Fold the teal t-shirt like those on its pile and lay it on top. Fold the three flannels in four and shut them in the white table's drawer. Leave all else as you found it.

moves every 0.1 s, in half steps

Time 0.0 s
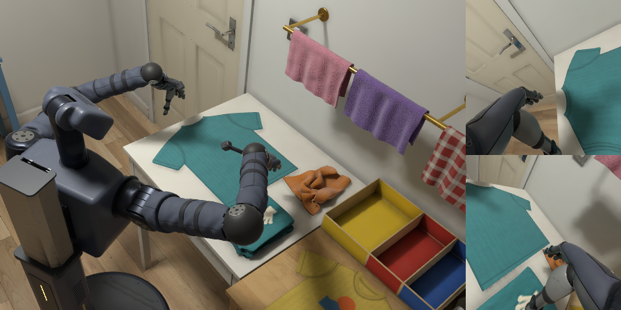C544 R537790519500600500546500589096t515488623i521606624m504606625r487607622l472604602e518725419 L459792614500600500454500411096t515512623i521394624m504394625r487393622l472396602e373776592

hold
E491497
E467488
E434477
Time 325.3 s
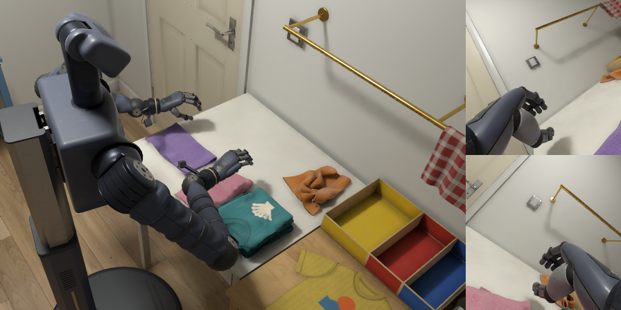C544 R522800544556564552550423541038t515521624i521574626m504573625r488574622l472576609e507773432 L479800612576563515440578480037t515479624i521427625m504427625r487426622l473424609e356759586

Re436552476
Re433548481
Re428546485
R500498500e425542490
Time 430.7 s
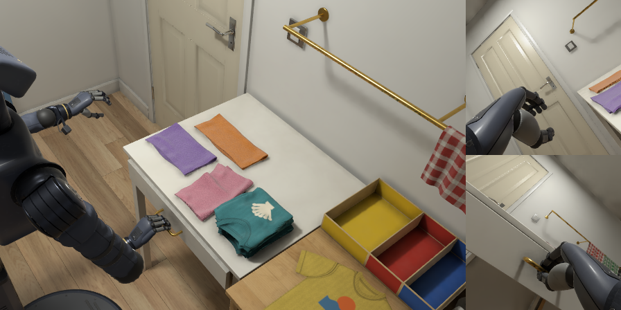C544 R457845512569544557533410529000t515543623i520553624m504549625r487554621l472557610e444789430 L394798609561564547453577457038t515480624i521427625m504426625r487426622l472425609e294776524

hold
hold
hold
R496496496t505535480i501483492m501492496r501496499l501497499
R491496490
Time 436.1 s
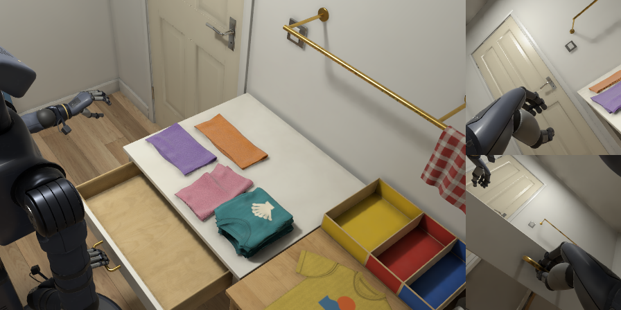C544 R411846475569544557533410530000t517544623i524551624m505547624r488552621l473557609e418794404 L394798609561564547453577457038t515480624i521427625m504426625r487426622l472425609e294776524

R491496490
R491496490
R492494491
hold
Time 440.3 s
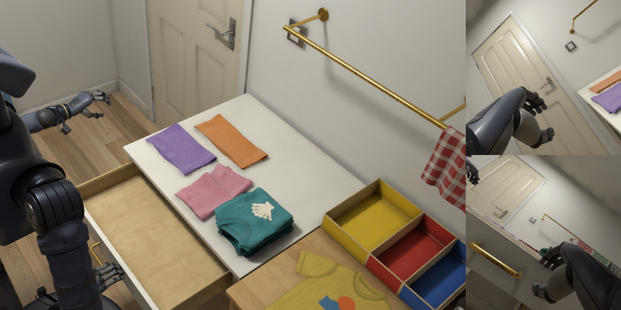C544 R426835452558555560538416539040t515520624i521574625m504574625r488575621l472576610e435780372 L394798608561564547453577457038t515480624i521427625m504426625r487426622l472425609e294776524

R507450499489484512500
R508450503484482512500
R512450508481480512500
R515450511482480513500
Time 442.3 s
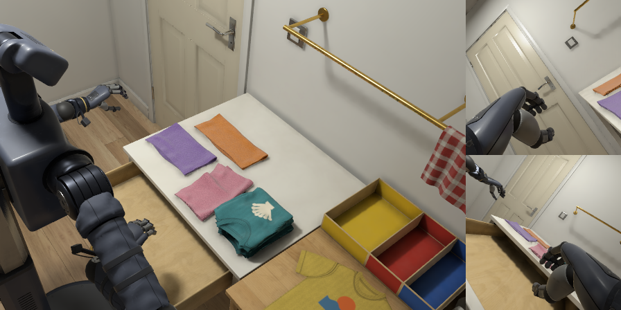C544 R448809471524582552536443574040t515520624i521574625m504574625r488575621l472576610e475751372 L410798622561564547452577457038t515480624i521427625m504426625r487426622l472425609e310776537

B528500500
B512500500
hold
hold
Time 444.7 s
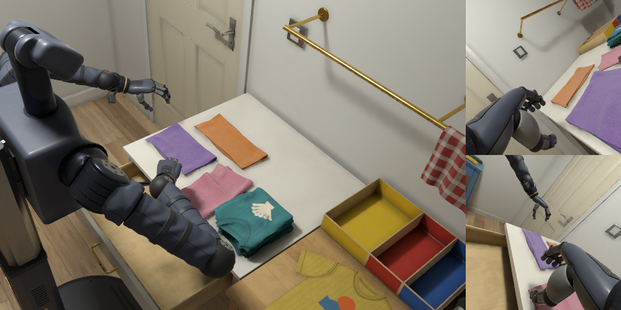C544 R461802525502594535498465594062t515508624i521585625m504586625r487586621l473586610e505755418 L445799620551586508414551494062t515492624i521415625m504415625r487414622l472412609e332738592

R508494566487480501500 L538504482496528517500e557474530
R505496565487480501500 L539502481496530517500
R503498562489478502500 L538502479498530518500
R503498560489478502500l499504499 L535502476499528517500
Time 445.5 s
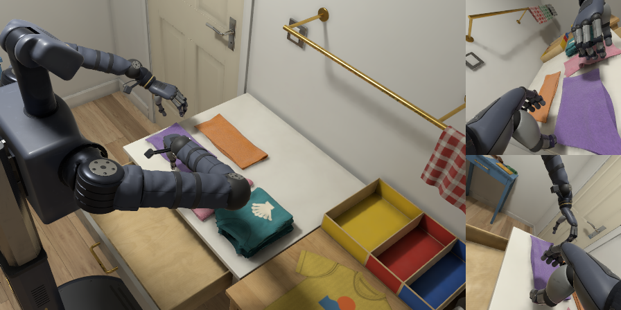C544 R462802551495598519469481593062t515508624i521585625m504586625r487586621l472589609e512734455 L459801610529596493410529532062t515492624i521415625m504415625r487414622l472412609e356731600

R499506552490482495500e483428591 L531508472506526513500
R499508552492482497500e474432588 L533510470506526513500
R499510550492484497500l499502499e469454576 L533512470508526512500
R499510547493484495500e467484562 L530512470508526512500
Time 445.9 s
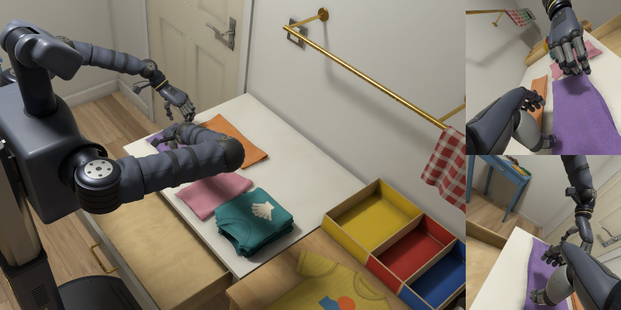C544 R462804563496599511456488589062t515508624i521585625m504586625r487586621l473586610e507720474 L466804604518598493416519550062t515492624i521415625m504415625r487414622l472412609e369731600

R496510547493482495500 L528512469508526512500
R494512544492482497500 L530512467508526512500
R494516541492482497500 L530514467506526513500
R494516541493482495500 L531514469508524515500
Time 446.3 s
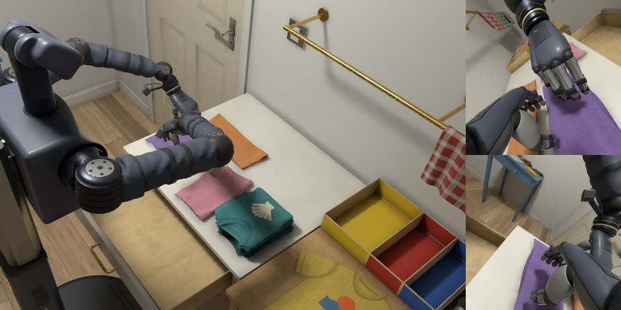C544 R461806572498600504445495583062t515508624i521585625m504586625r487586621l473585610e500727482 L472807597508600496426508567062t515492624i521415625m504415625r487414622l472412609e383731598

R491518538493482495500 L530516467509524513500
R491514529493484495500 L523512474507520510500
R494506514 L509506486503512506500
hold
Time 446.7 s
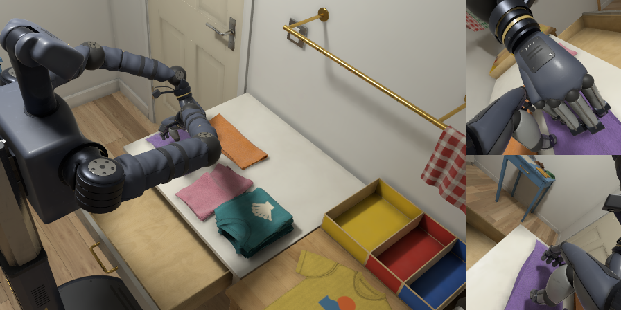C544 R459809578500600500436500577062t515508624i521585625m504586625r487586621l473585610e493733489 L476809592499600500436500577062t515492624i521415625m504415625r487414622l472412609e394731595

hold
hold
R501512499 L501512499
R500526500 L500526500
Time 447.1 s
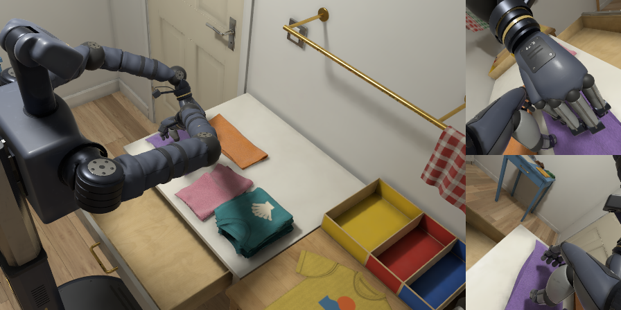C544 R459810578500600500436500577062t515508624i521585625m504586625r487586621l473585610e493734489 L476810592500600500436500577062t515492624i521415625m504415625r487414622l472412609e394731594

R499530501 L500530500
R499528501e490532498 L500528500500498497500
R499528499e489540494 L500528500
R501526499e489536494 L500526500
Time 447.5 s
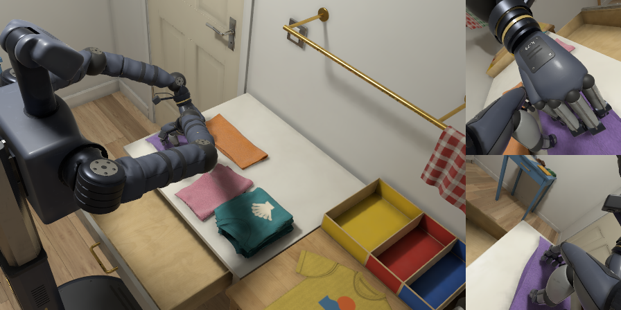C544 R459817578500600500436500577062t515508624i521585625m504586625r487586621l473585610e490741488 L476817592501600500436500577062t515492624i521415625m504415625r487414622l472412609e395736593

R500516500 L501516499
hold
L500498500
hold
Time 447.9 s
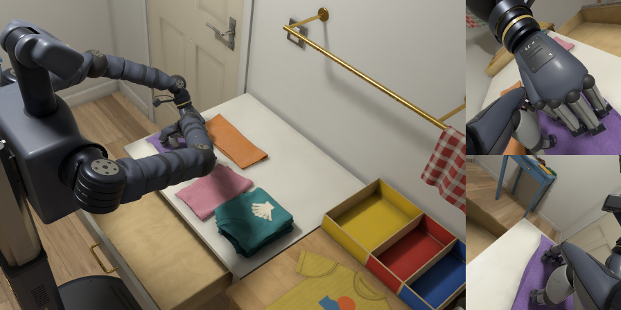C544 R459819578500600500436500577062t515508624i521585625m504586625r487586621l473585610e489743488 L476819592501600500436500576062t515492624i521415625m504415625r487414622l472412609e395737592

hold
hold
R501502499 L500500500
R501504499 L500502500
R500506500 L500504500
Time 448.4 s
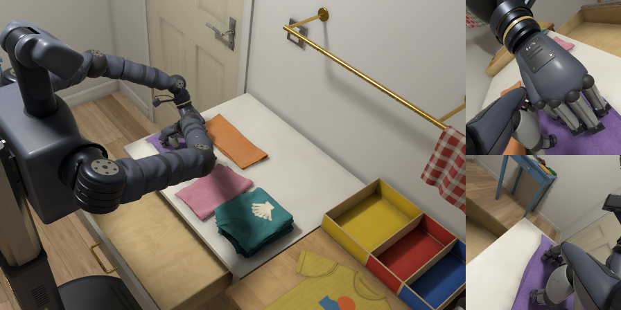C544 R459819578500600500436500577062t515508624i521585625m504586625r487586621l473585610e489743488 L476819592501600500436500576062t515492624i521415625m504415625r487414622l472412609e395737592

R499506501
R500506500 L500502500
R500508500 L500504500
R500508500
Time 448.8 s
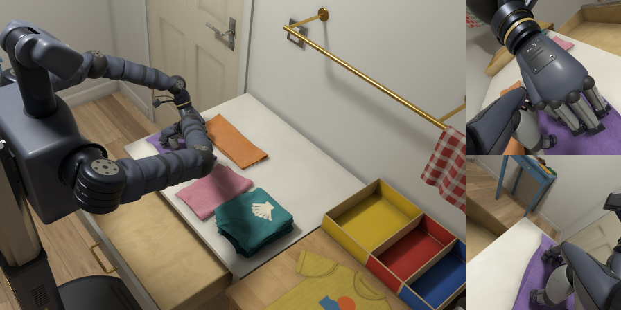C544 R459820578500600500436500577062t515508624i521585625m504586625r487586621l473585610e488744488 L476819592501600500436500577062t515492624i521415625m504415625r487414622l472412609e396738592

R500508500t499500500 L500502500
Ri499501500 L500504500
R501506499500500500500
hold
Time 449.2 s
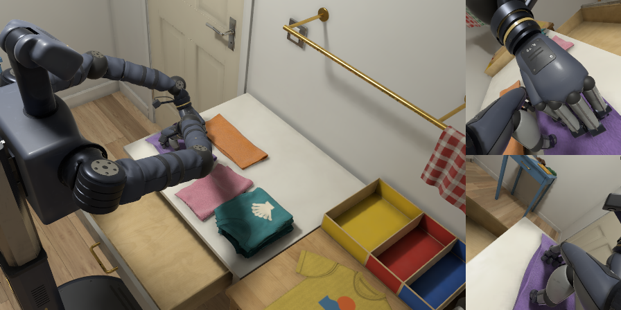C544 R459821578500600501436500577062t515508624i521585625m504585625r487586621l473585610e488745488 L476820592501600500436500576062t515492624i521415625m504415625r487414622l472412609e396738592

hold
Rt500506500i500495500m500495500r500495500l499501499 L500502500t500493500i500506500m500505500r500505500l500505500
L500504500
Ri500495500m500495500r500495500l499501499 L500506500i500506500m500505500r500505500l500504500
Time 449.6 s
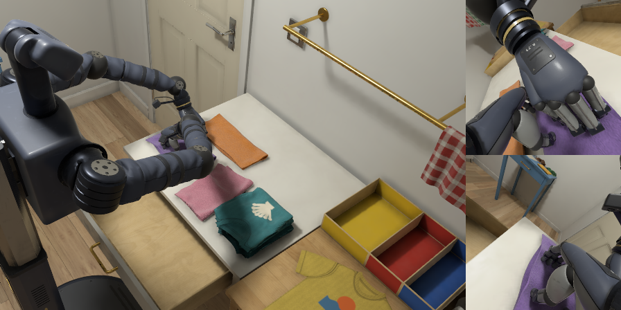C544 R459821578500600501436499577056t515511624i521582625m504582625r487582621l473583611e488745488 L476820592501600500436500576053t515487624i521419625m504419625r487419622l472417609e396738592

Rt500505500i500495500m500495500r500495500l499502498 Lt500496500i500505500m500504500r500505500l500504500
Rt500505500i500495500m500495500r500495500 Lt500496500i500505500m500504500r500505500l500504500
Ri500495500m500495500r500495500l499504499 L500506503t500496500i500505500m500504500r500505500l500504500
Rt500505500i500495500m500495500r500495500l500506499 Lt500496500i500504500m500504500r500506500l500504500
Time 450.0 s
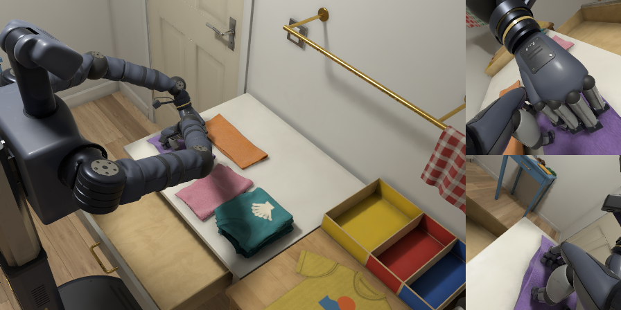C544 R459820578500600501436499577049t515514624i521577625m504577625r487576622l472588609e488745488 L476820592501600500436501576045t515484624i521424625m504423625r487425622l472421609e396738592

R501508499i500495500m500495500r500495500 Lt500496500i500504500m500504500r500506500l500504500
Rt500505500i500495500m500495500r500495500 Lt500496500i500504500m500504500r500506500l500504500
Rt500505500i500495500m500495500r500495500 Lt500496500i500504500m500504500r500506500l500504500
Ri500495500m500495500r500495500 Lt500495500i500504500m500504501r500506500l500504500
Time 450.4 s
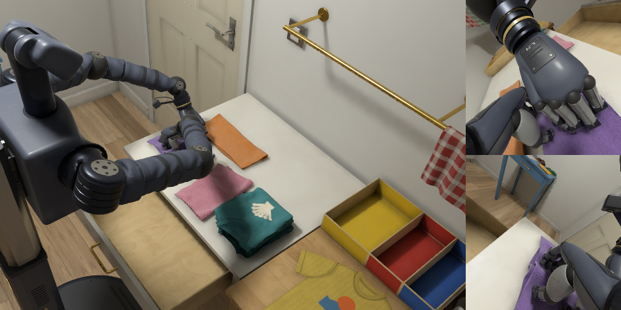C544 R459820578500600501436499577040t515517624i521572625m504571625r488569622l473590609e488745488 L476820592501600500436501576038t515480624i521428625m504428625r487433622l472427609e396738592

Rt500505500i500495500m500495500r500495500 Lt500495500i500504500m500504501r500506500l500505500
Ri500495500m500495500r500495500 L499506501t500495500i500504500m500504500r500506500l500504500
Rt501505500i500495500m500495500r500495500 Lt500495500i500505500m500505500r500506500l500505500
R501506499t501505500i500495500m500495500r500495500 Lt500495500i500505500m500505500r500506499l500505500
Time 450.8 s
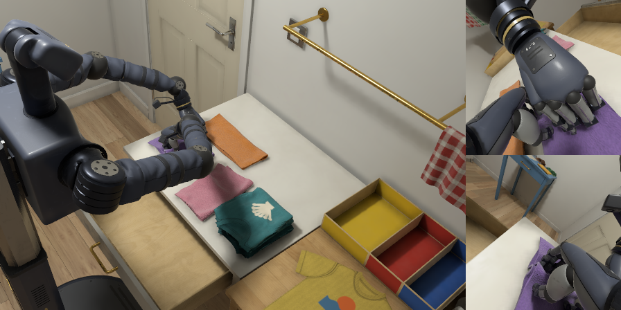C544 R459820578500600501436499577032t515520625i521567626m504566625r488563622l473590609e488745488 L476820592501600500436501576029t515476625i521432625m504432625r487441622l472433610e396738592

Rt500506500i500494500m500495500r500495500 Lt500494500i500505500m500505500r500506499l500506500
R501508499t500506500i500494500m500495500r500495500 Lt500494500i500506500m500505500r500506500l500506500
Rt500506500i500494500m500495500r500495500 Lt500493500i500506500m500506500l500506500
Rt500507500i500494500m500495500r500495500 Lt500492499i500507499m500506499r500505500l500506500
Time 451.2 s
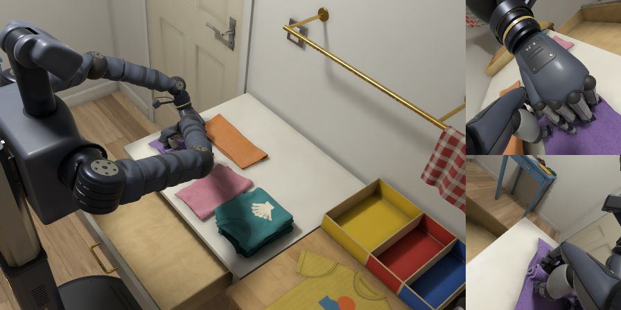C544 R459820578500600501436499577022t514524625i521560626m504560626r488557622l473590609e488745488 L476820592501600500436501576021t515473625i521437626m504437626r487447622l472440610e396738592

Rt501507500i500493500m500494500r500494500 L499506501t500493499i500508499m500506499r500506500l500506500
Rt501508499i500493499m500494499r500494500 Lt500496499i500507499m500506499r500506500l500506500
Rt501504499i500492499m500494500r500494499 Li500506500m500505500l500506500
Ri500492499m500494500r500493499 Li500506500m500505500l500506500
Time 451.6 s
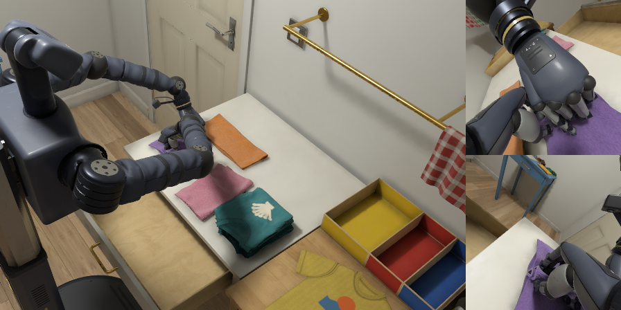C544 R459820578500600501436499577015t514525625i521555626m504555626r487552622l473590609e488745488 L476820592501600500436500576015t515472625i521442626m504442625r487452622l472447610e396738592

Ri500498499m500494500 L500506503i500507499m500505500
R503508497m501493499 Li500508498m500506499
Rt501511498i500494498m501498499l500498501 Li500508498m500506499
Rt502520495i499488497m501497497 Lm500506499
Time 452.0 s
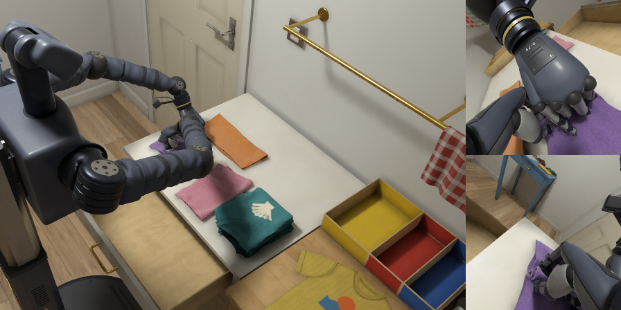C544 R459820578500600501436499577011t514526625i521552626m504550626r487549622l472590609e488745488 L476820592501600500436501577011t516473625i521448626m504447626r487453622l472451610e396738592

Rt503529491i499484494m500495496 Li500502499m500507499
Rt504529490i498484493m500493496l501500500 Lt499490498i499504499m500503499
R501510499l500501500 Lt500479495i499509497m500505497
Ri495488495r501495498 L498506504t502470490i498514494m501507495
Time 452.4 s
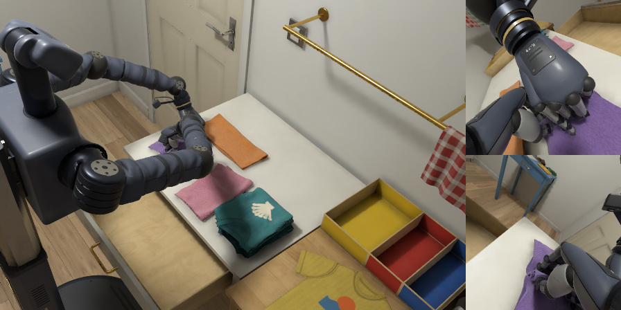C544 R459820578500600501436500577005t514529624i526547625m503551625r487549622l472589609e488745488 L476820592501600500436501577008t516471625i521449626m504447626r487453622l472451610e396738592

Rt503529490m501492497 Lt502468488i498516493m501509495
Ri494487494
R501508499i497486493m501491496
Rt505530489i497485493
hold
Lt501470489m500510496
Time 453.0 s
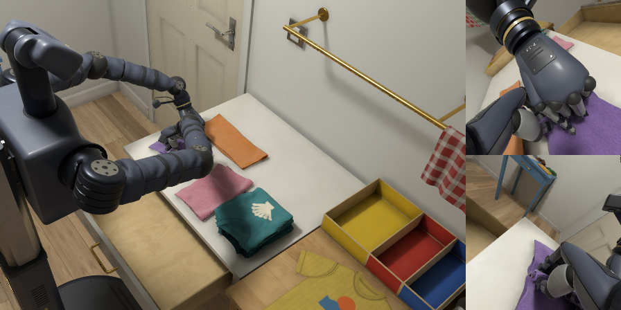C544 R459820578500600501436500577006t513529625i522549625m502550625r487548622l472589609e488745488 L476820592501600500436501576005t518469625i523449626m505448626r487453622l472451610e396738592

hold
Li496516493
Li496517493
Lt500470488m501510495
Lt500468488m501511495
